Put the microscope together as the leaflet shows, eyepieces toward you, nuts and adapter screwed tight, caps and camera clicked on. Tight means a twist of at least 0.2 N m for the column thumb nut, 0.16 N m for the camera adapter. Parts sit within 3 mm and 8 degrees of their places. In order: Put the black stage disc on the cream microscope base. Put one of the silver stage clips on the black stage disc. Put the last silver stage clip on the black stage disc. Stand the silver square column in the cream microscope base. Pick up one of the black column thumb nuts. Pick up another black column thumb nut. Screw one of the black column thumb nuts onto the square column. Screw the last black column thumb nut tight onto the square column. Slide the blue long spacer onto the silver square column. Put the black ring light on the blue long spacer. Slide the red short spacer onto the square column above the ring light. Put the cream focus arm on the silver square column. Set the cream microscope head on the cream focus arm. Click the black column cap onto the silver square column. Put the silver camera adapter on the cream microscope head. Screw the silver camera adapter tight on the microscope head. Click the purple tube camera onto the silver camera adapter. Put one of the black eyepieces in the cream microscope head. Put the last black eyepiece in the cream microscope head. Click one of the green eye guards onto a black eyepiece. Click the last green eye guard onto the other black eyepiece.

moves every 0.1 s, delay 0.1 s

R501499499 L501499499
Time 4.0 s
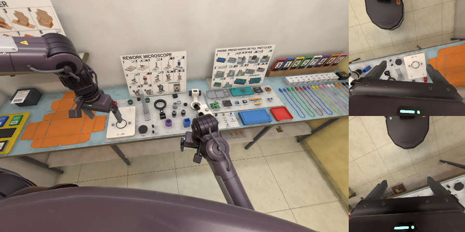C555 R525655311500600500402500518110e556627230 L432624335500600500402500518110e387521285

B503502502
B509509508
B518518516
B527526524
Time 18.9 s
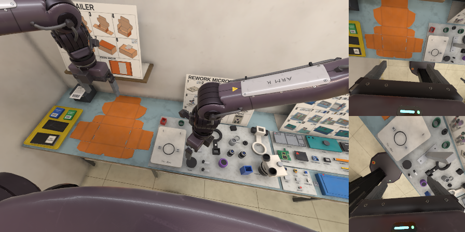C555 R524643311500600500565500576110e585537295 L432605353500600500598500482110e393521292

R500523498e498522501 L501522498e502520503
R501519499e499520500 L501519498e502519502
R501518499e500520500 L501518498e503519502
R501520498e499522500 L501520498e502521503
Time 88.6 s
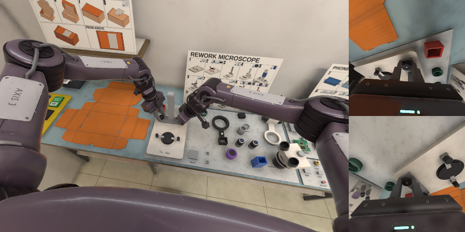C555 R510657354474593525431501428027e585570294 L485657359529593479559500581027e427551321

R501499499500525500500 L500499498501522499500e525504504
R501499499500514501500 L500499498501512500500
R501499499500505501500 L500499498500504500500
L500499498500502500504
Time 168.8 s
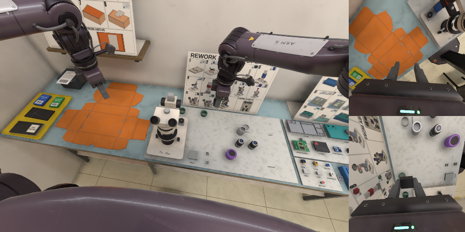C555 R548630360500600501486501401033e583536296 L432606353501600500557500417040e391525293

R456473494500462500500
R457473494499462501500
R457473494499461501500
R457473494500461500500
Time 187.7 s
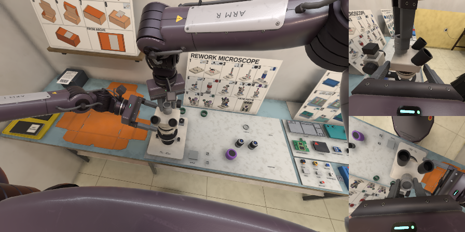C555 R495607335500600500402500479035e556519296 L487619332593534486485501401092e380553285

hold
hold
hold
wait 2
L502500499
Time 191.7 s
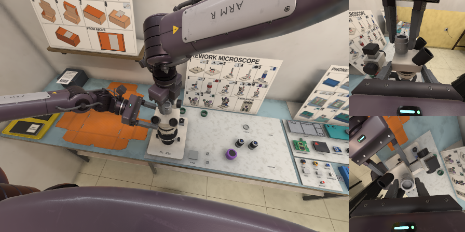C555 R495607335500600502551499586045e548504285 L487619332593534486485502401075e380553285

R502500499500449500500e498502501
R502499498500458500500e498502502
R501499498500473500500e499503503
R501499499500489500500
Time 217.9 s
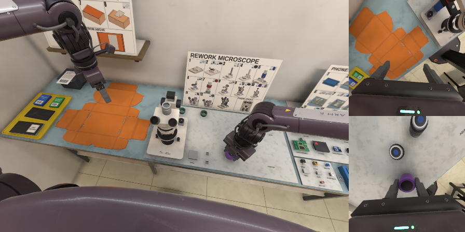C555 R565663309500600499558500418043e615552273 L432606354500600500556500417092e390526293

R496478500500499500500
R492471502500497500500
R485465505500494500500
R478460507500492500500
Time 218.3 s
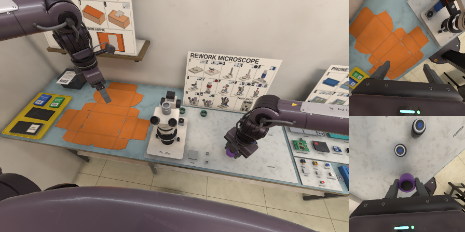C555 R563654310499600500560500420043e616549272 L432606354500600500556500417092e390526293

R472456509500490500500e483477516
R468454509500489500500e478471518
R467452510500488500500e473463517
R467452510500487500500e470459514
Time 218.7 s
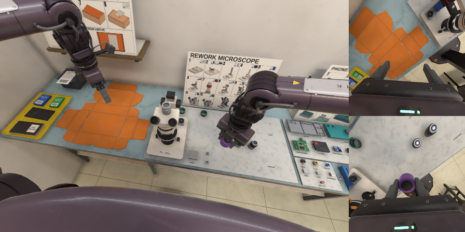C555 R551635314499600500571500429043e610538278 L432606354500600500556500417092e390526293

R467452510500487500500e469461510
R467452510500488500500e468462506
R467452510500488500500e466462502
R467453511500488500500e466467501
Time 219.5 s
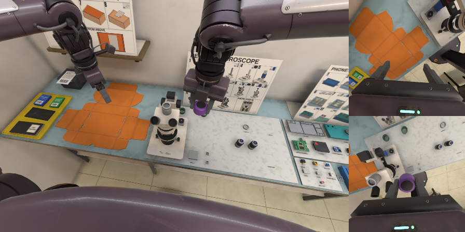C555 R520594325500600500592500462043e579505282 L432606354500600500556500417092e391526293

R454489515500489500500
R459497513500491501500
R470504509501493501500
R481508505501495500500
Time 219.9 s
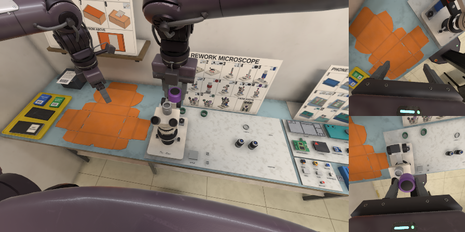C555 R500588333500600499598500479043e559504286 L432606353500600500556500417092e391526293

R492511502
R499512500
R501508499
hold
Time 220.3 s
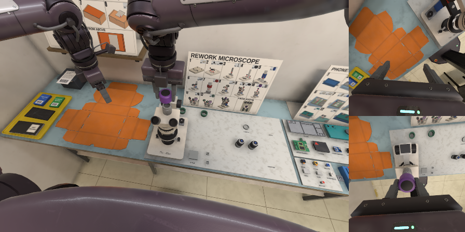C555 R494593335501600500599499483043e553507288 L432606353500600500556500417092e391526293

hold
hold
hold
hold
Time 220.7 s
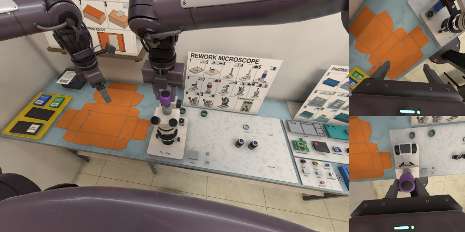C555 R494594335500600500599500483043e553507288 L432606353500600500556500417092e391526293

R503499498
hold
hold
hold
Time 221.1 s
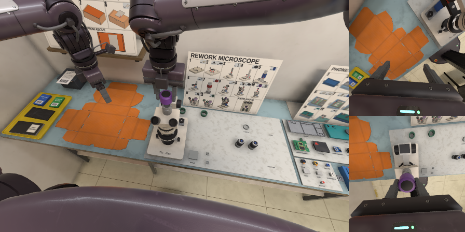C555 R494594334500600500599500483043e554507288 L432606353500600500556500417092e391526293

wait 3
R501505498500499501500
R501510499501498501500
R502510499
R501507499
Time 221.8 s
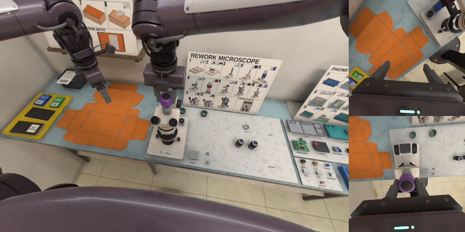C555 R494597335500600501599500485043e554508289 L432606353500600500556500417092e391526293

R501506499
R501505498
R501505498
R501504499
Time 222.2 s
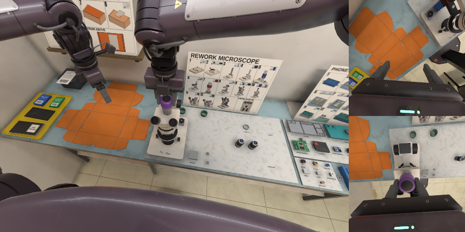C555 R494600335500600501599501485043e555510290 L432606353500600500556500417092e391526293

R501504499
R501504499
hold
R501504499
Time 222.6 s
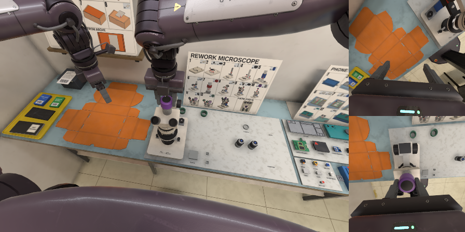C555 R494601335500600501599500485043e554510291 L432606354500600500556500417092e391526294

R501502499
R501499499
hold
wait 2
R501499499500500501514
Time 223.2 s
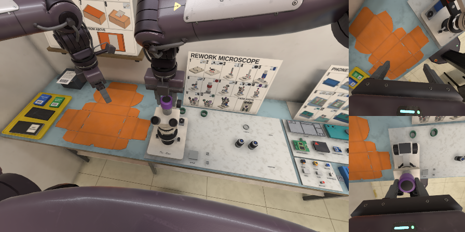C555 R494600335500600501599500485043e554510290 L432606353500600500556500417092e391526293

R501499499500500501510
hold
hold
hold
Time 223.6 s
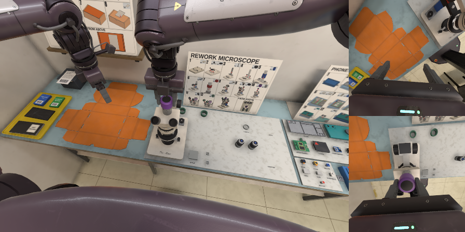C555 R495600335500600500599500485051e554510291 L432606353500600500556500417092e391526293

hold
R501495498
R501487498
R503476498e497488491
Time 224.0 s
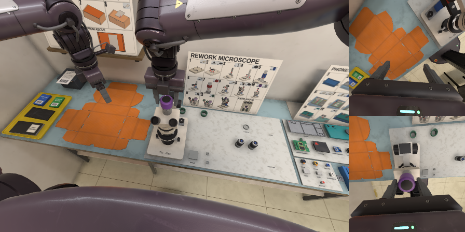C555 R495599335499600500599501485053e555510290 L432606353500600500556500417092e391526293

R506467497500501500500e499483488
R520471496499504502500
R542486494497509504500
R557500493495512505500
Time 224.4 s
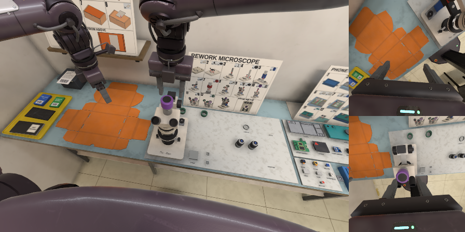C555 R501587334497600500598503480053e560504286 L432606353500600500556500417092e392526293

R559508492495513505500
R556516492495513505500
R551524492494513504500e544517491
R546531492494513504500e537520492
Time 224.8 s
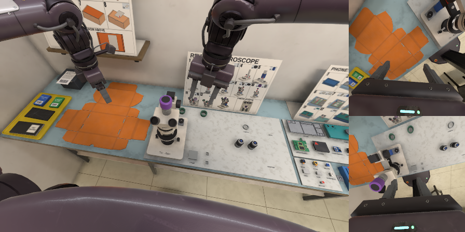C555 R526593330488599493591508460053e584508282 L432606353500600500556500417092e390526293

R543537493494512504500e534524494
R542540493494512504500
R542541494494512504500
R542541494494512503500
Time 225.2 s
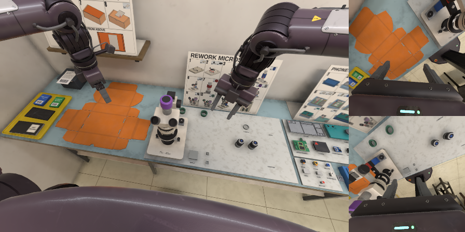C555 R543607328481597488583509445053e601518278 L432606353500600500556500417092e391526293

R541541494493512503500
R540541493493511503500e518531496
R539541493493511503500e515532497
R536538494494511502500e511533498
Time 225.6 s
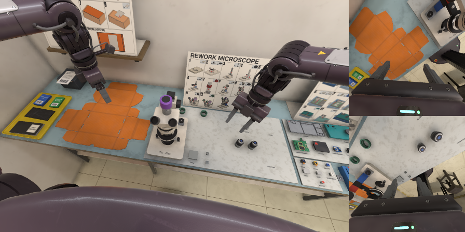C555 R563628325472594481569506428053e611531274 L432606353500600500556500417092e390526293

R532535495495509502500
R526531496496507502500
R519527497496505501500
R512521498498504500500e497516505
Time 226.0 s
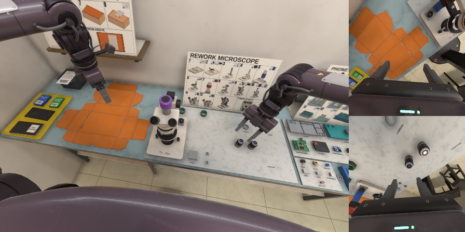C555 R575642323466591478560503420053e615543273 L432606353500600500556500417092e390526293

R506516498499502500500e499515504
R503510498e498510504
R501504499
R500500499
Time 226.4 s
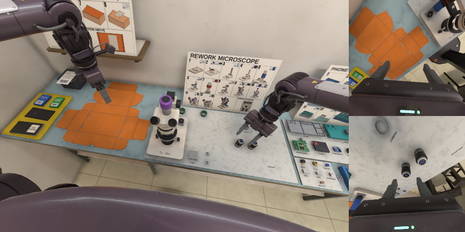C555 R578650323465591476557501418053e614548274 L432606353500600500556500417092e390526293

L500499499
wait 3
R499499500
hold
hold
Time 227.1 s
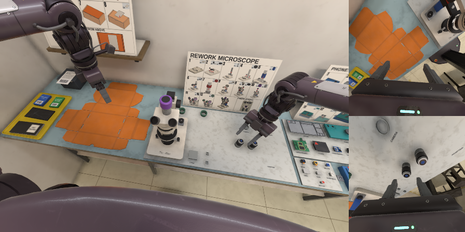C555 R578650323465591476557501418053e614548274 L432606353500600500556500417092e390526293

hold
R500505498
R500510498
R500517499
R500521499
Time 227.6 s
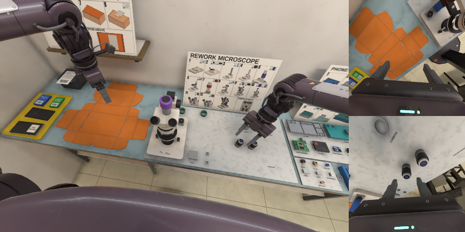C555 R578652323465591476557501418053e614550275 L432606353500600500556500417092e390526293

R500518499
R500510499
R500504499
hold
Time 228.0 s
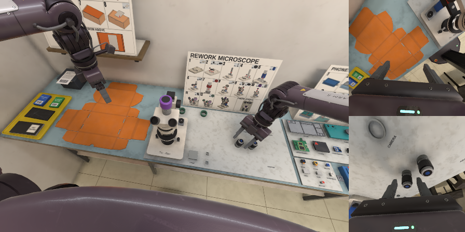C555 R578660323465591476557501418053e612554277 L432606353500600500556500417092e390526293

hold
hold
R500499499500500500465
hold
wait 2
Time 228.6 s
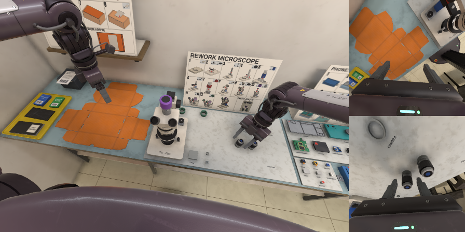C555 R578660323465591476557501418053e612554277 L432606353500600500556500417092e390526293

hold
hold
R500496499
R500490499
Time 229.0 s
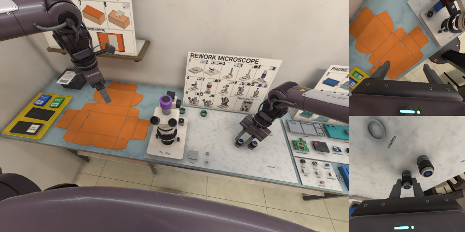C555 R578660323465591476557501418029e612554277 L432606353500600500556500417092e390526293

R498481498
R495473497501501500500
R486468496503501500500
R474466494505502499500
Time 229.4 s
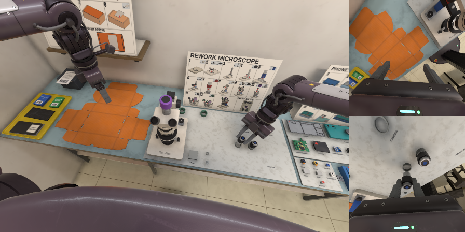C555 R577653322465591477557501418029e615550274 L432606353500600500556500417092e390526293

R463465492506503499500
R456465492508504500500e507489488
R453465491509504500500e505489491
R452464490509504500500e501491496
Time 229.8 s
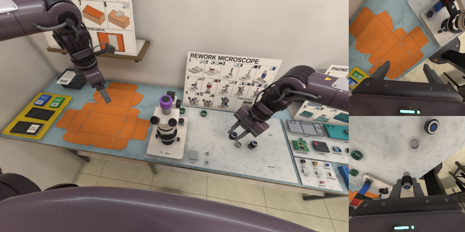C555 R559636320466593490552510415029e619545267 L432606354500600500556500417092e390526293

R451465491509504500500e498491502
R451465491509503500500e492489509
R452465491509503500500e489487513
R452465491509504501500e485485516
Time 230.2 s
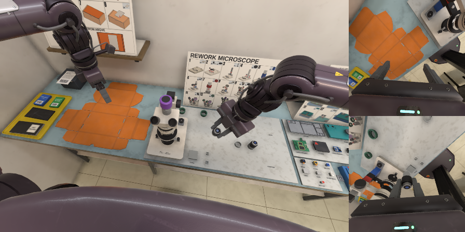C555 R537620316467594506548522415029e619540267 L432606354500600500556500417092e390526293

R452465490509504501500
R453465490509504500500
R455467491508504500500
R459471492508503501500
